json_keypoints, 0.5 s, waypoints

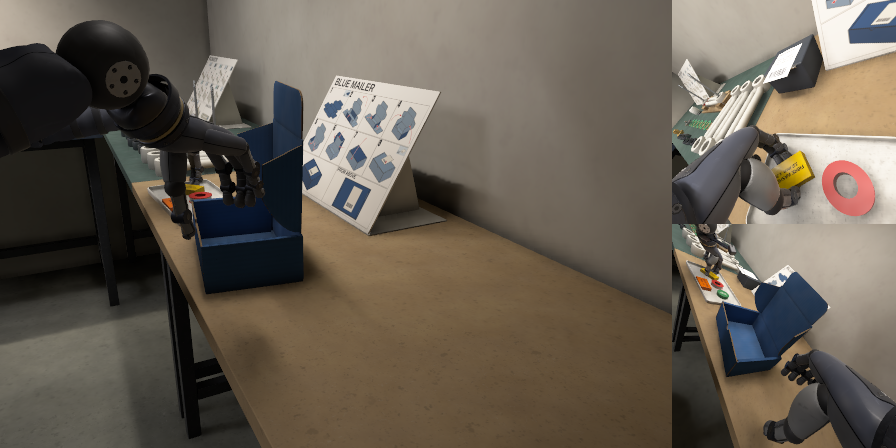R 416 -250 967, 13 12 -98, 73 66 17, 67, tips 15 6 125, 21 88 125, 4 88 125, -13 88 121, -28 90 109. L 444 399 822, 0 0 -100, -63 -78 0, 37, tips 15 -18 125, 24 -71 126, 6 -71 126, -10 -40 66, -22 -39 60. Base. Camera 343 -860 1170, 33 88 -34, 94 -35 1
{"right": {"points": [400.1, -264.2, 1085.6, 383.5, -278.9, 959.9, 447.7, -221.5, 975.0], "thumb": [15.0, 5.7, 124.5], "index": [21.2, 87.8, 125.0], "middle": [3.9, 88.4, 125.5], "ring": [-12.9, 88.2, 121.5], "little": [-27.8, 90.4, 108.8]}, "left": {"points": [444.1, 398.6, 942.0, 426.1, 376.6, 822.0, 462.2, 421.3, 822.1], "thumb": [15.0, -18.4, 124.7], "index": [23.9, -70.5, 125.9], "middle": [5.9, -71.2, 125.9], "ring": [-10.0, -40.2, 65.7], "little": [-21.5, -39.2, 59.9]}, "base": [0.0, 0.0, 0.000]}

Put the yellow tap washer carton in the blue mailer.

{"right": {"points": [399.9, -264.4, 1085.8, 383.2, -279.2, 960.0, 447.6, -221.6, 975.2], "index": [21.2, 87.9, 124.9], "middle": [4.1, 88.4, 125.4], "ring": [-12.9, 88.4, 121.5]}, "left": {"points": [444.1, 398.6, 941.8, 431.5, 383.3, 821.8, 456.7, 414.5, 821.8], "thumb": [16.1, -32.1, 122.6], "index": [23.4, -63.7, 123.6], "middle": [5.9, -64.6, 123.4], "ring": [-9.9, -40.2, 61.1], "little": [-19.9, -39.3, 54.8]}, "base": [0.0, 0.0, -0.001]}
